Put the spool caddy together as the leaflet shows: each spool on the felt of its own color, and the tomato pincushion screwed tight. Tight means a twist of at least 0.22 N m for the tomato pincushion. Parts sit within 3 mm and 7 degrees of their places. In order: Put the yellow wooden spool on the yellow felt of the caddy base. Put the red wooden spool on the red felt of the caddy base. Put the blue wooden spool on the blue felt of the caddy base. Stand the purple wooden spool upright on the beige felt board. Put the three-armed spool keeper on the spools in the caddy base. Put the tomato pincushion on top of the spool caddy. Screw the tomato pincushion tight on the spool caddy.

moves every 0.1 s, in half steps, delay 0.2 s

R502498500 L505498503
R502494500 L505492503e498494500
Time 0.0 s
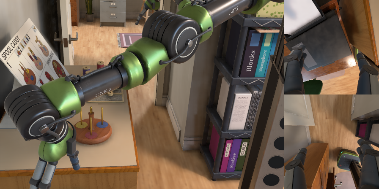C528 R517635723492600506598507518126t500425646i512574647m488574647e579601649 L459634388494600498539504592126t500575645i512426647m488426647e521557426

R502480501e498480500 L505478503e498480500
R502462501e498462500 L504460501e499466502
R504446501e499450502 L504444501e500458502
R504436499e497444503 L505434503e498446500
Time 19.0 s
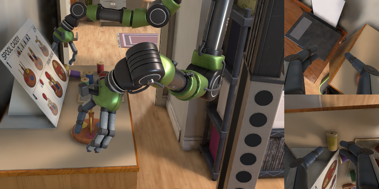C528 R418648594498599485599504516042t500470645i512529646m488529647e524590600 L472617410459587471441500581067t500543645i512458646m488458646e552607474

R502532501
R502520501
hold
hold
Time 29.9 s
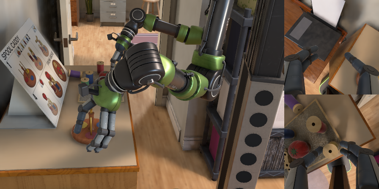C528 R477649592471596499535512593042t500470645i512529646m488529647e584608596 L472617410459587471441500581067t500543645i512458646m488458646e552607474

hold
Rt500504500i500495500m500494500
Rt500504500i500496500m500494500
Rt500504500i500496500m500494500
Rt500504500i500496500m500494499
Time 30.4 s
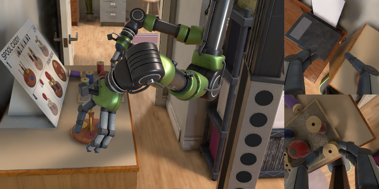C528 R477649592471596499535512593033t500474645i512525646m488524647e584608596 L472617410459587471441500581067t500543645i512458646m488458646e552607474

Rt500504500i500496500m500494499
Rt500499500i500496500m500499500
Rt500503499i500498499m500498499
Rt500509497i500495498m500494498
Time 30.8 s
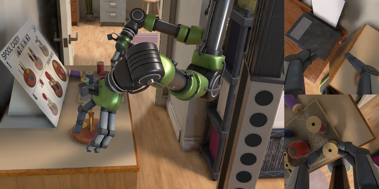C528 R477649592471596499535512593025t500477646i512521647m488519647e584608596 L472617410459587471441500581067t500543645i512458646m488458646e552607474

Rt500515495i500491497m500490497
Rt500515495i500490497m500489497
R502496501i500489496m500489496
R502484501i500488496
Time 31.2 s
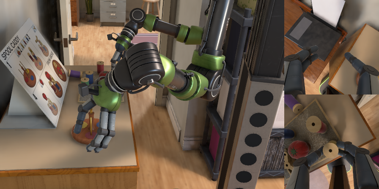C528 R477649592471596499535512593023t500479645i512521646m488518646e584608596 L472617410459587471441500581067t500543645i512458646m488458646e552607474

R502466501
R502434501m500489496
R502408500
R500388492
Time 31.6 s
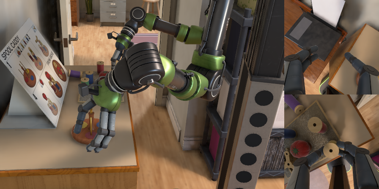C528 R477647592471596499535512593022t500480645i512521646m488518646e584608596 L472617410459587471441500581067t500543645i512458646m488458646e552607474

R498386476500496500500
R492410442500490500500
R487442409500482500500
R483470385500478500500
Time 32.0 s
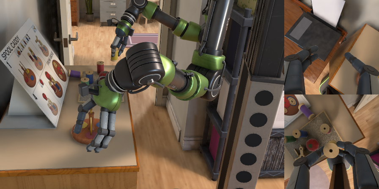C528 R477628590470595498534512593022t500480645i512521646m488518646e578608597 L472617410459587471441500581067t500543645i512458646m488458646e552607474

R481484375500478500500
R480488371498478500500
R480490371498478500500
R482492371498476500500
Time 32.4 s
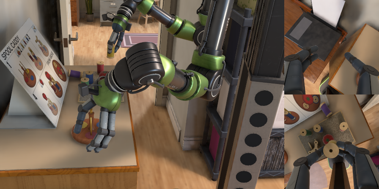C528 R474622573471596496524511596022t500480645i512521646m488518646e572608596 L472617410459587471441500581067t500543645i512458646m488458646e552607474

R480492371498476500500
R480492371498476500500
R480492371498476500500
R480492373498476500500
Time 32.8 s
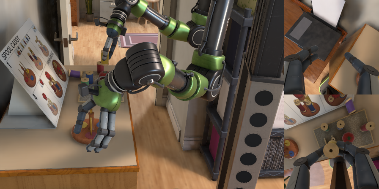C528 R469621547472596492509512599022t500480645i512521646m488518646e560606590 L472617410459587471441500581067t500543645i512458646m488458646e552607474

R480490373498478500500
R480490373498478500500
R482490371498478500500
R482492371498476500500
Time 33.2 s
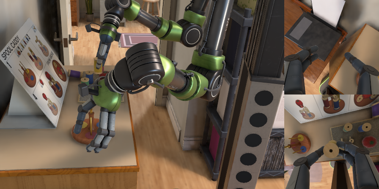C528 R465620525474596488496512599022t500480645i512521646m488518646e550602582 L472617410459587471441500581067t500543645i512458646m488458646e552607474

R480490371498476500500
R480490373498476500500
R481492375498478500500
R483506385498480500500
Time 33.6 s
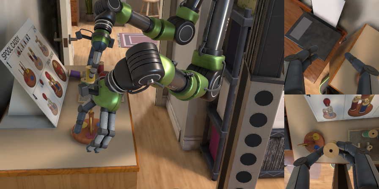C528 R461619502476596484482512598022t500480645i512521646m488518646e540595570 L472617410459587471441500581067t500543645i512458646m488458646e552607474

R485522401498482500500
R491534434498488500500
R494538466
R500532490499498502500
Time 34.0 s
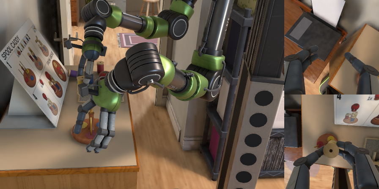C528 R458620484478596482472512595022t500480645i512521646m488518646e533588562 L472617410459587471441500581067t500543645i512458646m488458646e552607474

R502522500
R503512503
hold
hold
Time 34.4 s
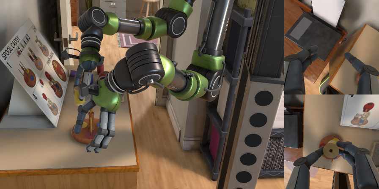C528 R457626480478596481469512594022t500480645i512521646m488518646e532587560 L472617410459587471441500581067t500543645i512458646m488458646e553607474

hold
hold
hold
hold
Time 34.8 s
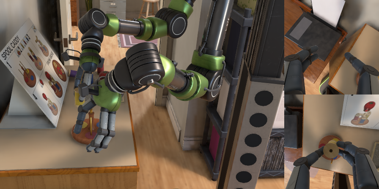C528 R457626480478595480469512594022t500480645i512521646m488518646e532587560 L472617410459587471441500581067t500543645i512458646m488458646e552607474

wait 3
R505500503504500499500
R507504503508500498500
R507512503510500498500
R504518501
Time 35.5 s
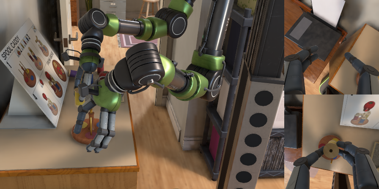C528 R458627480478596482469511595022t500480645i512521646m488518646e532586559 L472617410459587471441500581067t500543645i512458646m488458646e552607474

R504522501
R502524501
R503528503
R503532503
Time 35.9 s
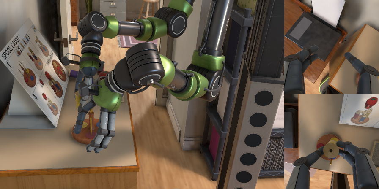C528 R458630480479597485470508595022t500480645i512521646m488518646e532586559 L472617410459587471441500581067t500543645i512458646m488458646e552607474

R503546503
R502558501
R502560501
R502552501
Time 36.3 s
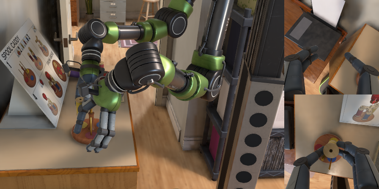C528 R458638480479597485470508595022t500480645i512521646m488518646e532586559 L472617410459587471441500581067t500543645i512458646m488458646e553607474

R503534503
R503518503
R502506501
hold
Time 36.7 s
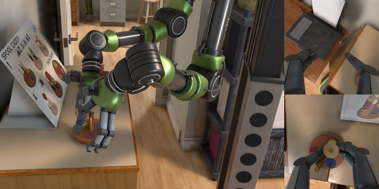C528 R458646480479597485470508595022t500480645i512521646m488518646e532586559 L472617410459587471441500581067t500543645i512458646m488458646e552607474

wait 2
Rt500509497i500490497m500491497
R503498503500498500500t500503499i500497499m500497499
Rt500499500i500501500m500501500
R503496503500500500500t500498500i500502500m500502500
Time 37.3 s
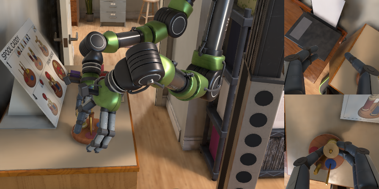C528 R458646480479597485469508595023t500479645i512521646m488518646e532586559 L472617410459587471441500581067t500543645i512458646m488458646e553607474

R502482501t500497500i500503500m500503500
R502462501t500496500i500504500m500504500
R502430501t500495500i500505500m500507500
R504406507i500503500m500506500
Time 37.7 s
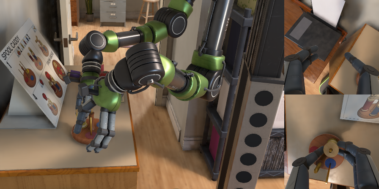C528 R458644480479597485469508595030t500476645i512524646m488521646e532586559 L472617410459587471441500581067t500543645i512458646m488458646e552607474

R505398530502500501500
R504406561505502503500t500499501m500502500
R506438595505502505500
R506468620505502505500
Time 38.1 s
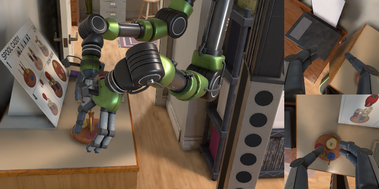C528 R458628484478597486469507595038t500472645i512527646m488527647e533588561 L472617410459587471441500581067t500543645i512458646m488458646e553607474

R507492634508502506500
R508500638508504506500
R508504638508504506500
R508504638508504506500
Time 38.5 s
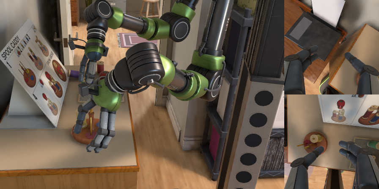C528 R458624502475596489470503595038t500472646i512527646m488527647e537593569 L472617410459587471441500581067t500543645i512458646m488458646e552607474

R508504638510502506500
R508504638510502506500
R506504638508502506500
R506504638508504506500
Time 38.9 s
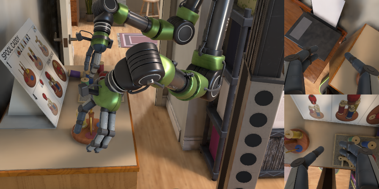C528 R459624526471595493472498596038t500472646i512527646m488527647e544600579 L472617410459587471441500581067t500543645i512458646m488458646e552607474

R506502638508504506500
R508502638508504506500
R508502638508504506500
R508504638510504506500
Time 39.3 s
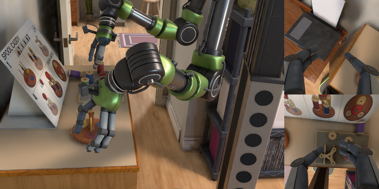C528 R460625552466594498474493596038t500472646i512527646m488527647e552604590 L472617410459587471441500581067t500543645i512458646m488458646e552607474

R506504638510504506500
R506506636508502506500
R507518624508502506500
R507532607508502506500
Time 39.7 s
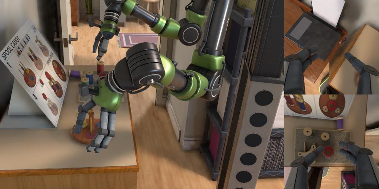C528 R461626576463593503477488596038t500472646i512527646m488527647e557606595 L472617410459587471441500581067t500543645i512458646m488458646e552607474

R505542573
R505544540
R504536516
R503524505
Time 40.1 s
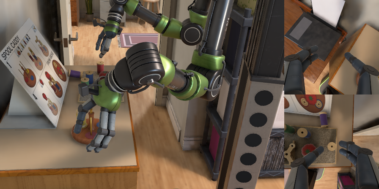C528 R461631590461592506478484596038t500472646i512527646m488527647e560606598 L472617411459587471441500581067t500543645i512458646m488458646e552607474

R502514501
hold
hold
R502498501
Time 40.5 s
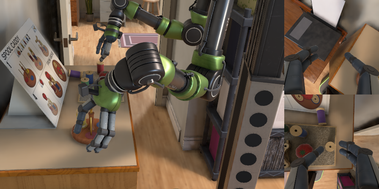C528 R461636591460592506478484596038t500472646i512527646m488527647e562607598 L472617410459587471441500581067t500543645i512458646m488458646e552607474

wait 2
R502508500
R500522500
R502538500500502500500
R502548500
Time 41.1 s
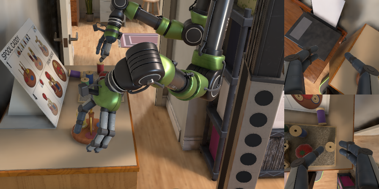C528 R461637590460592506478484596038t500472646i512527646m488527647e562607598 L472617410459587471441500581067t500543645i512458646m488458646e552607474

R502546501
R502538501
R502526501
R502516501
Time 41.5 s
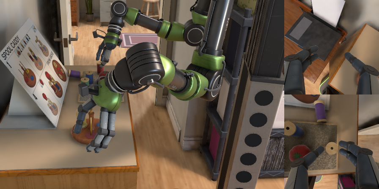C528 R461644590461592507479484596038t500472646i512527646m488527647e564607598 L472617410459587471441500581067t500543645i512458646m488458646e552607474

R502508501
hold
hold
hold
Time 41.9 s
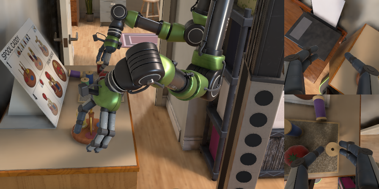C528 R461647590461592507479484596038t500472646i512527646m488527647e564607598 L472617410459587471441500581067t500543645i512458646m488458646e552607474

hold
hold
hold
R502500500
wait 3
Rt500505500i500496500m500496500
Rt500506500i500495500m500495500
Rt500506500m500495500
Rt500506500i500495500m500495500
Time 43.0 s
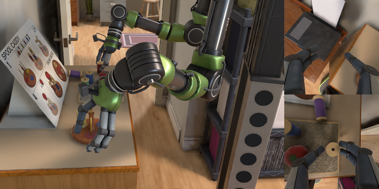C528 R461647590461592507479484596032t500475646i512524646m488524647e564607598 L472617410459587471441500581067t500543645i512458646m488458646e552607474

Rt500506500i500495500m500495500
Rt500502499i500499500m500499500
Rt500507497i500496498m500496498
Rt500512495i500492497m500491497
R502496501t500515494i500489496m500488496
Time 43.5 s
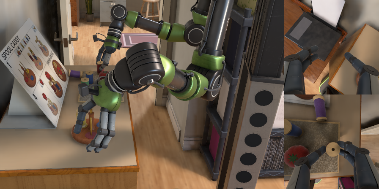C528 R461647590461592507479484596026t500478646i512522647m488522647e564607598 L472617410459587471441500581067t500543645i512458646m488458646e552607474

R502482501
R502460501i500489497m500487496
R502426501
R501398498
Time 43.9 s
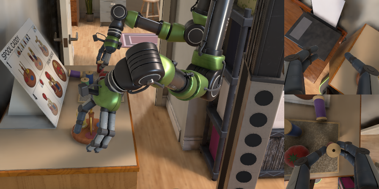C528 R461646590461592507479484596023t500481645i512521646m488522646e564607598 L472617410459587471441500581067t500543645i512458646m488458646e552607474

R502382483500496500500
R505386460500490500500
R507416424500480500500
R510450393500472500500
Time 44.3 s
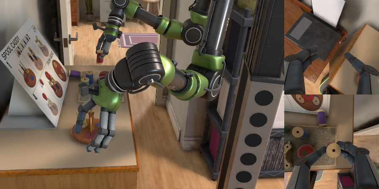C528 R461629588460592506478484596023t500481645i512520646m488522646e559606598 L472617410459587471441500581067t500543645i512458646m488458646e552607474

R511476372500468500500
R511486364500466500500
R511490362498466500500
R510492360498464500500
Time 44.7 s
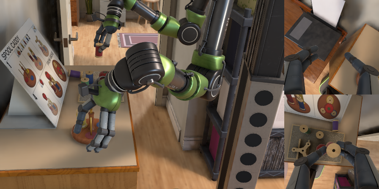C528 R462620570460591501463483591023t500481645i512520646m488522646e554605593 L472617410459587471441500581067t500543645i512458646m488458646e552607474

R511492362498464499500
R511492362498464499500
R511492362498466500500
R512492361498466500500
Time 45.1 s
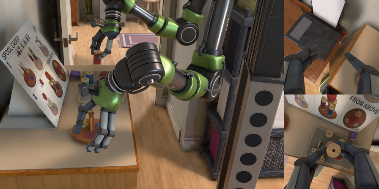C528 R463619546461592492445483582023t500481645i512520646m488522646e549603586 L472617410459587471441500581067t500543645i512458646m488458646e552607474

R511490362498466500500
R511490362498466500500
R511490362500466500500
R511492362500464500500
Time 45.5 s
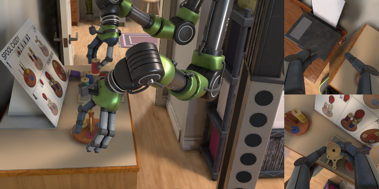C528 R464618521463592484429484569023t500481645i512520646m488522646e542598577 L472617410459587471441500581067t500543645i512458646m488458646e552607474

R511490362498464500500
R511490362498466500500
R511490362498466500500
R511494364498466500500
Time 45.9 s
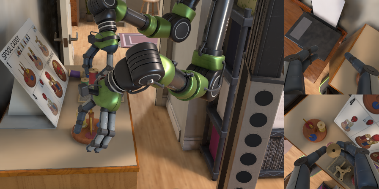C528 R466617497467592477417483553023t500481645i512520646m488522646e535591564 L472617410459587471441500581067t500543645i512458646m488458646e552607474

R511504374498468500500
R510518393498472500500
R508532428498480500500
R506540464
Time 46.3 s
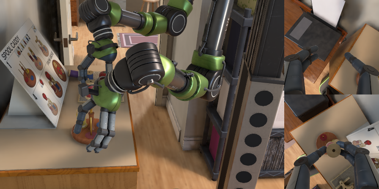C528 R467617473473592471408484535023t500481645i512520646m488522646e529579551 L472617410459587471441500581067t500543645i512458646m488458646e553607474

R504534489
R502524500
R503512503
Rt500512496m500486495
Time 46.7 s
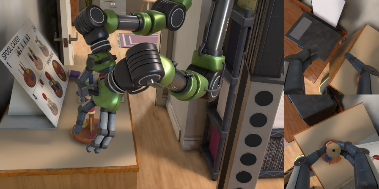C528 R467623466475592469406484529023t500481645i512520646m488522646e528576548 L472617410459587471441500581067t500543645i512458646m488458646e553607474

hold
hold
hold
hold
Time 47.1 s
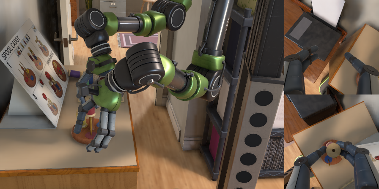C528 R467624466475591469406484529023t500480645i512520646m488521646e528576548 L472617410459587471441500581067t500543645i512458646m488458646e553607474

hold
hold
R503496503
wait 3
R502504501504500499500
R504510499507500496500
